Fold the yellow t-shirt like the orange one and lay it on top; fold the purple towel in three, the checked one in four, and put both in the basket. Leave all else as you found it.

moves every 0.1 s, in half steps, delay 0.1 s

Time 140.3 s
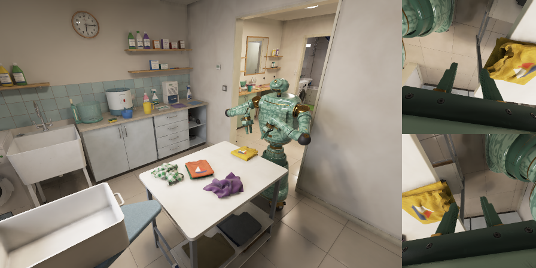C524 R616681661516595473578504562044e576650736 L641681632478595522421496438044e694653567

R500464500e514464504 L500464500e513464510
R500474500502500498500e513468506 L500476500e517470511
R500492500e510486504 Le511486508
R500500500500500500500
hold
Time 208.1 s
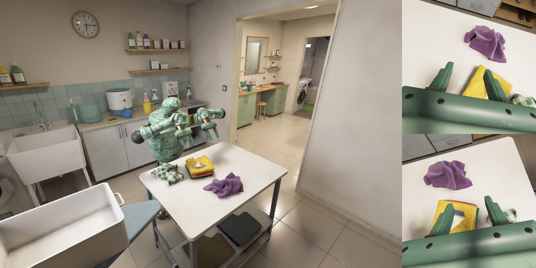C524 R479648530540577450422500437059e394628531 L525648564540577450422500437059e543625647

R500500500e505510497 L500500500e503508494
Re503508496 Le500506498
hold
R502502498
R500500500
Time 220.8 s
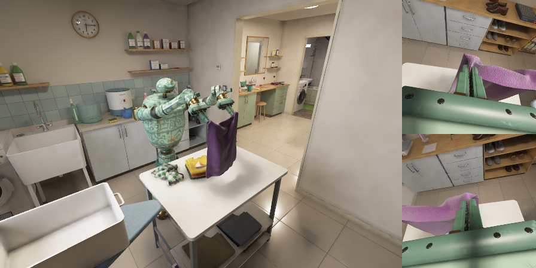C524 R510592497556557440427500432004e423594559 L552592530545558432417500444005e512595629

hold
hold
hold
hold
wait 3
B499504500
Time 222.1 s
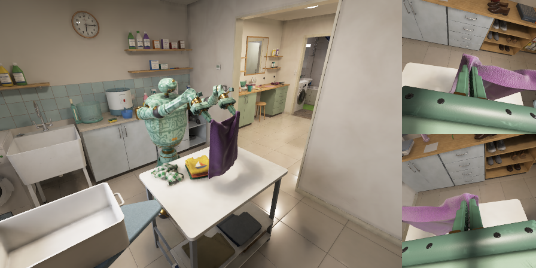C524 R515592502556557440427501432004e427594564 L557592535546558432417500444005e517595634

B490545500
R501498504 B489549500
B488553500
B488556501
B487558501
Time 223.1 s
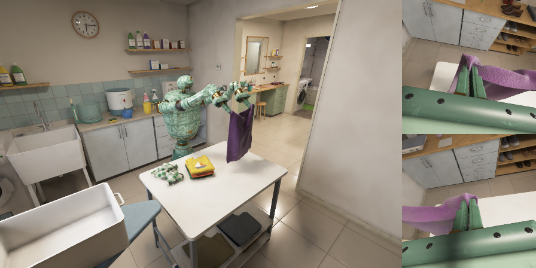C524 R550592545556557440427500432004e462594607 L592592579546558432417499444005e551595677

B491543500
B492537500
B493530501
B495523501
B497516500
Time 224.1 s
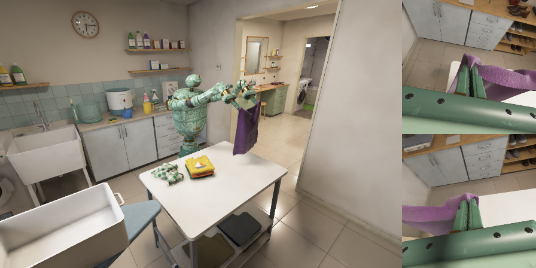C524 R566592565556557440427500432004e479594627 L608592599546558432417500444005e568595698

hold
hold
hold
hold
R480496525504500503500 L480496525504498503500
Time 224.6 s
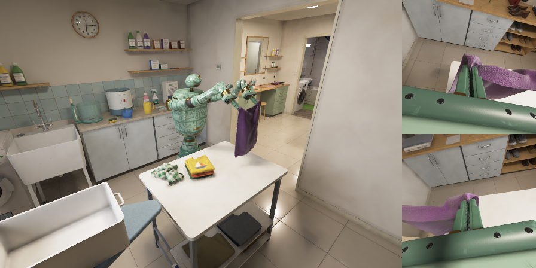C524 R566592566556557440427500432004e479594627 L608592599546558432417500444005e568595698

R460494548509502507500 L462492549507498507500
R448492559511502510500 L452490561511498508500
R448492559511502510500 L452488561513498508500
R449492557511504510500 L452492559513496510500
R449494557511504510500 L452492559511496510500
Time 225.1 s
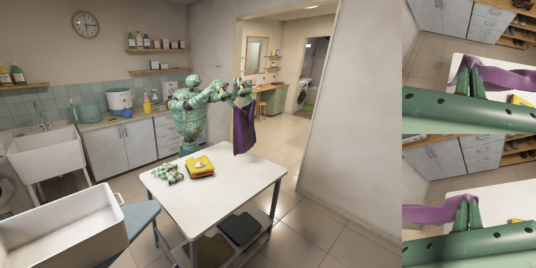C524 R557590576552563443426501433004e473599621 L600591610544564437418500443005e574599702

R448492559511502510500 L452492561511496510500
R448492559513502510500 L452492563513498508500e517490521
R448490559513504510500 L450492561513498508500
R448490559511504510500e470472487 L452490561513498510500
R448490559511502510500e458458485 L452490561513496510500
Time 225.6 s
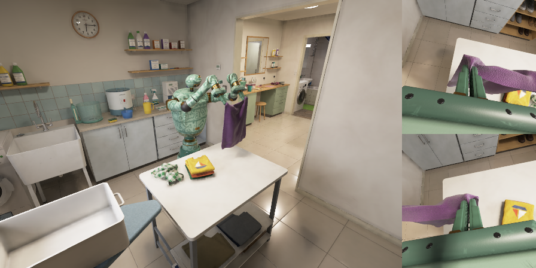C524 R544589591546572448424501435004e468599618 L587589625540572444419500441005e579599706

R447492556513502510500e449444488 L450490559513496508500e507478517
R447490556513504510500e470462495 L450488561513498508500e515438547
R446490558513504510500e446436498 L448490561513498508500e515426559
R450490561511502510500e433420504 L454490564511496510500e511430556
R446492558513504510500 L452494561511498510500e503444545
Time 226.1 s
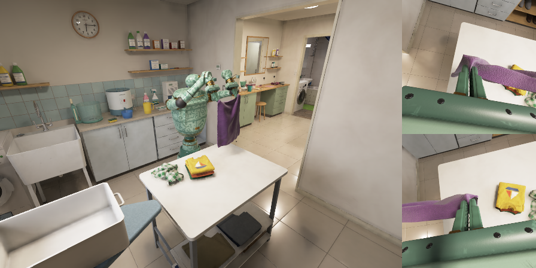C524 R533587604539579454423501436004e457588615 L576587639537579452421501439005e583587716

R447490556513502508500 L450488559513498510500e496434550
R451490553511502508500 L453490557513498510500e493442545
R468494535507502507500e472464512 L469492540
R487498516
hold
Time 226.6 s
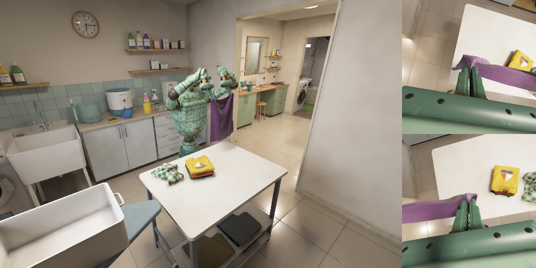C524 R520585619532586460422500438004e445574618 L564585654532586460422500438005e582574726

hold
hold
hold
R498496502
R500496502 L498498502
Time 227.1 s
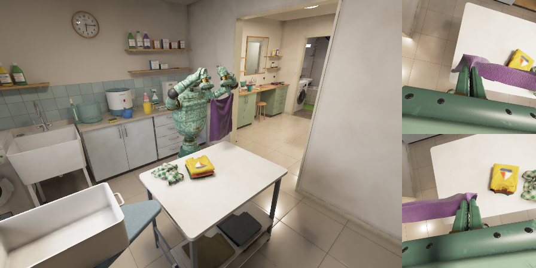C524 R519585619531587461422500438004e444573618 L564585654531587461422500438005e582574726

hold
hold
hold
R498500502
hold
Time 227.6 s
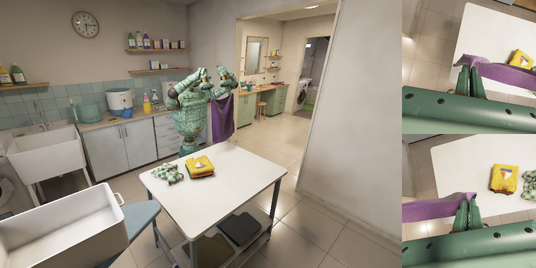C524 R519585619531587461422500438004e444573618 L564585655531586461422500438005e582573727

hold
hold
hold
hold
hold
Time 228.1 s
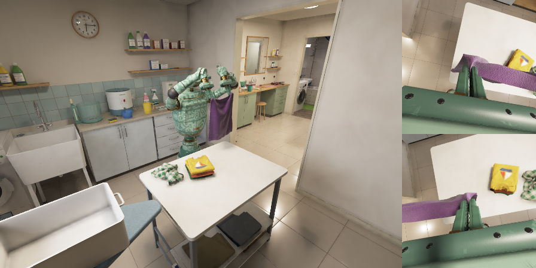C524 R519585619531587461422500438004e444573618 L564585654531587461422500438005e582573727

hold
hold
hold
hold
hold
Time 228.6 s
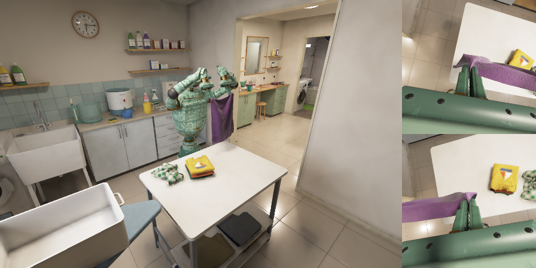C524 R519585619531587461422500438004e444573618 L564585654531587461422500438005e582573727

hold
hold
hold
hold
hold
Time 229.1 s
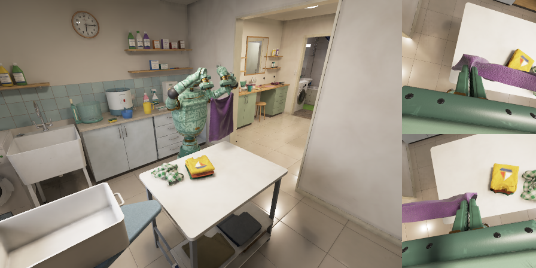C524 R519585619531587461422500438004e444573618 L564585654531587461422500438005e582573727

hold
hold
hold
hold
hold
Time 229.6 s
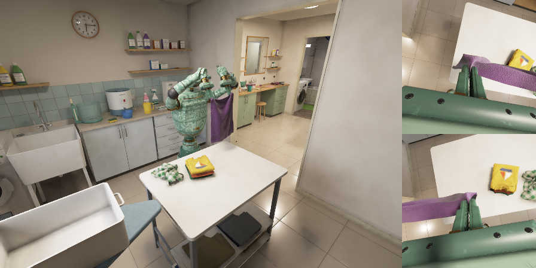C524 R519585619531587461422500438004e444573618 L564585654531587461422500438005e582573727

hold
hold
hold
hold
hold
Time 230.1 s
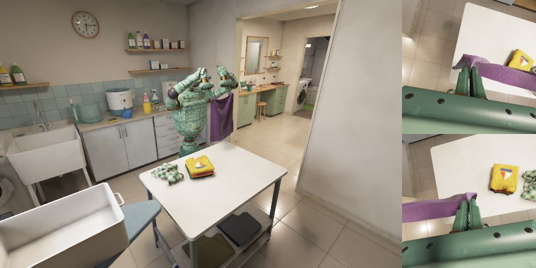C524 R519585619531587461422500438004e444573618 L564585654531587461422500438005e582573727

hold
hold
hold
hold
hold
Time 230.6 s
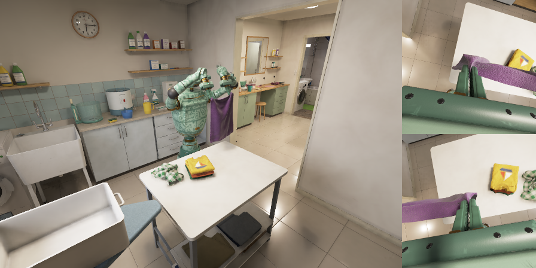C524 R519585619531587461422500438004e444573618 L564585654531587461422500438005e582573727

hold
hold
hold
hold
hold
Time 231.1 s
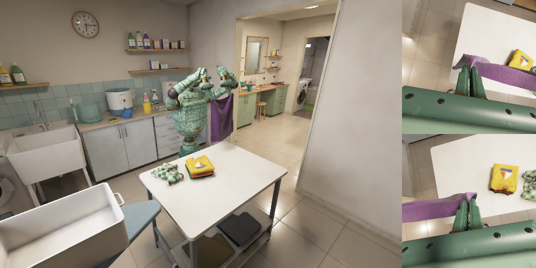C524 R519585619531587461422500438004e444573618 L564585654531587461422500438005e582573727

hold
hold
hold
hold
hold
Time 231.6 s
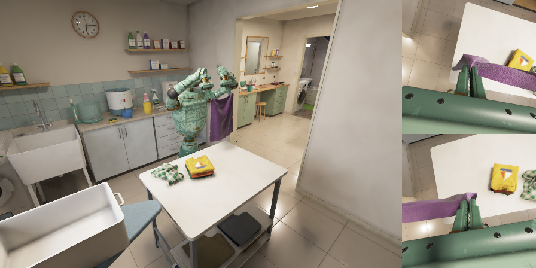C524 R519585619531587461422500438004e444573618 L564585654531587461422500438005e582573727

hold
hold
hold
hold
hold
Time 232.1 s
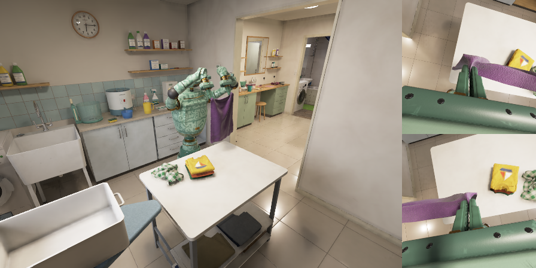C524 R519585619531587461422500438004e444573618 L564585654531587461422500438005e582573727

hold
hold
hold
hold
hold
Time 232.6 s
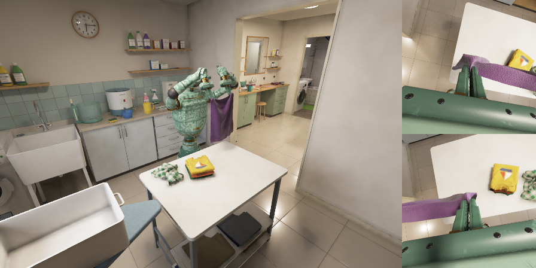C524 R519585619531587461422500438004e444573618 L564585654531587461422500438005e582573727

hold
hold
hold
hold
hold
hold
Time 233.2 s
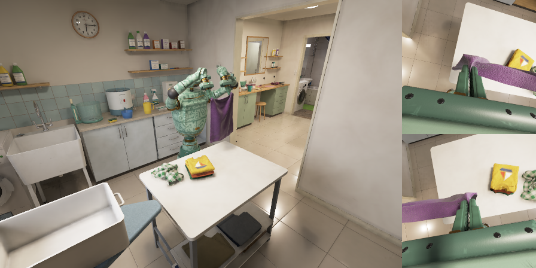C524 R519585619531587461422500438004e444573618 L564585654531587461422500438005e582573727

hold
hold
hold
hold
hold
B496500500
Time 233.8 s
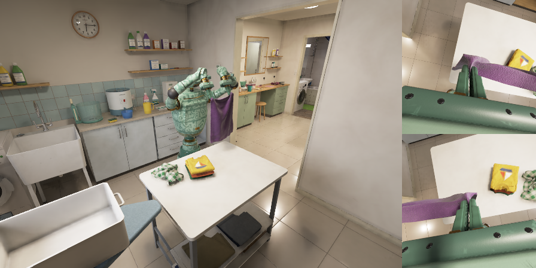C524 R519585619531587461422500438004e444573618 L564585654531587461422500438005e582573727

B485500500
B470500500
B461500499
B464500499
B478500499
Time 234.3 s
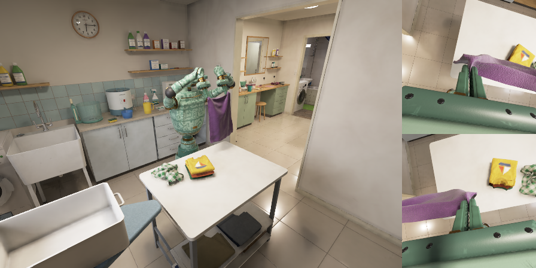C524 R511585629531586460422500438004e438573626 L556585665531586461422500438005e576573734

hold
hold
hold
hold
hold
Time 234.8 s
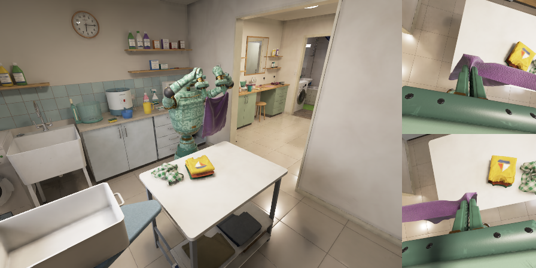C524 R510585631531587461422500438004e434573631 L554585666531587461422500438005e572574739

hold
hold
hold
R485508520 L485508520
R474518536 L474516536
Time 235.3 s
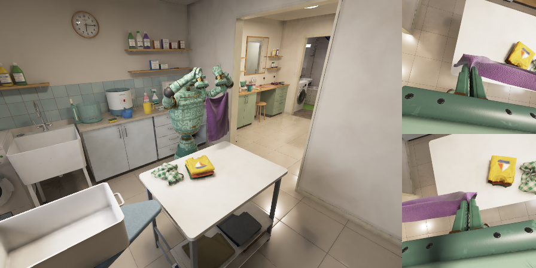C524 R509585632531587461422500438004e434573631 L554585667531587461422500438005e572573739

R469522544 L469522544
R469524542 L471524544
R469526540 L471524542
R469526540 L471526542
R474532536 L472534536
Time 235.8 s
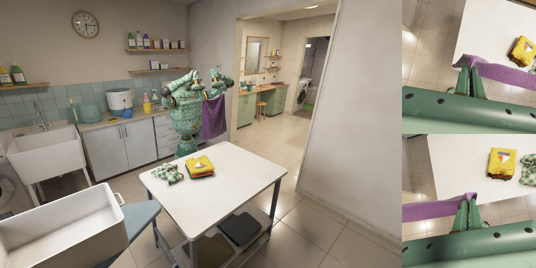C524 R501592642531586460422500438004e428572630 L546592678531586460422500438005e575572745

R479542529 L477540529
R482546524 L482546524
R482546522 L482548524
R480546523 L480546525
R480548523 L480546523
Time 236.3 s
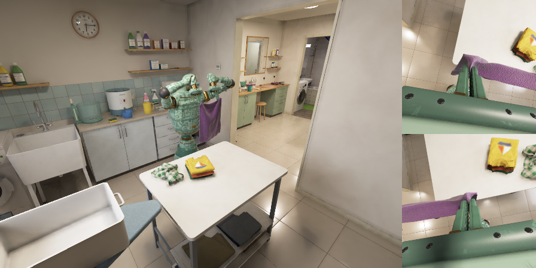C524 R496603649531586460422500438004e425574629 L541603685531586461422500438005e578574749

R487552516e504526486 L488552514
R495558507 L495558505
R500562500 L500562500e517546482
R500562500 L500562500e515546482
R498562502 L498562502e512542486
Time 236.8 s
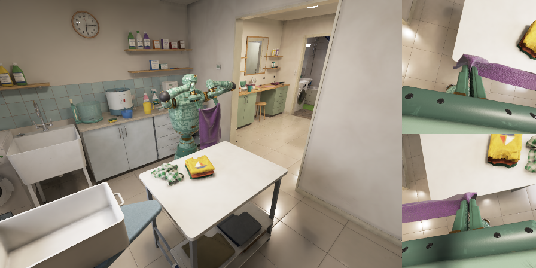C524 R494616652531587460422499438004e425581625 L539616687531586461422500438005e581581747

R498562502 L497560504e513538492
R498562502 L498560502
R500562502 L500562502
R500568500 L500568500502500502500
R503572496502500500500 L502572498
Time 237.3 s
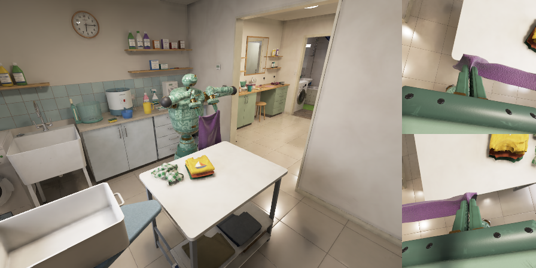C524 R494635652531587461421500438004e428591622 L538634688531587461422500438005e583592744

R503574494502500502500 L503576496
R503574494e507568491 L503574494
R503576496 L503574496502500500500
R501576496502500500500 L503576496
R501574496 L503574496502500502500e501576504
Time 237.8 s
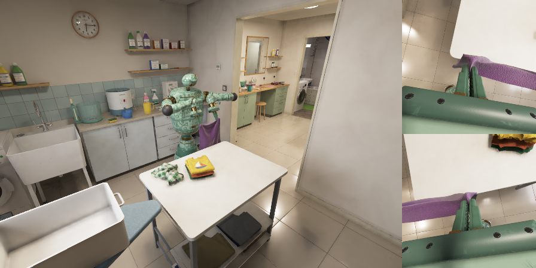C524 R495655651530587462422500438004e430608619 L539654686530588462421501438005e585608742

R503576496 L503574496
R503576496500500502500 L504576499
R503574496 L507574497
R508570489 L510570489
R513568484498500498500 L515566484498498498500
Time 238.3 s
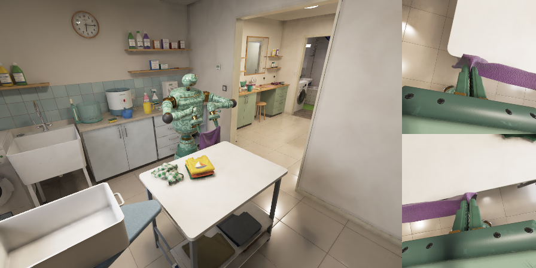C524 R496674650529588463422499438004e428625620 L540674685529588463421500438005e585627744

R516564478497500495500e484562514 L517564480496498497500
R516560476495500495500 L518562476494500497500
R523548471495500495500 L523548471493500495500
R530534464495500495500 L530532464493500495500
R533526459495500495500 L533524459495500495500
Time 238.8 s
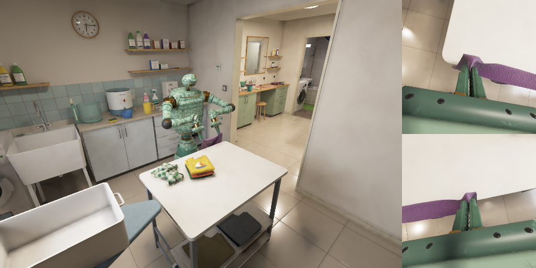C524 R501690643531586460421499438004e425639623 L546690679532586460422500438005e582639747

R533522457495500495500 L535522457495500495500
R538512453495500495500 L538514453494500497500
R540502450 L540504450494500497500
R543496446497500495500 L543498446494500497500
R543496446497500495500 L541496446496500497500
